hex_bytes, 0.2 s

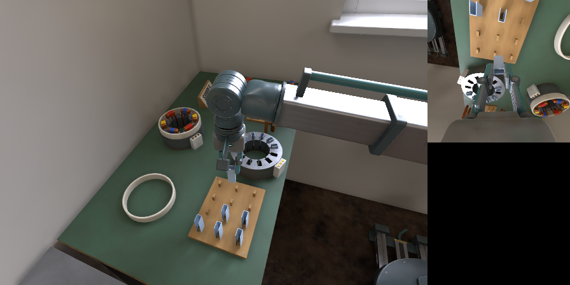R 3 481 387, 0 100 0, -99 0 15, 20. Base. Camera 620, -6 70 71, 100 9 0

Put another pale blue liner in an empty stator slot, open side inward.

72F7877F97F9802B62D93800800800
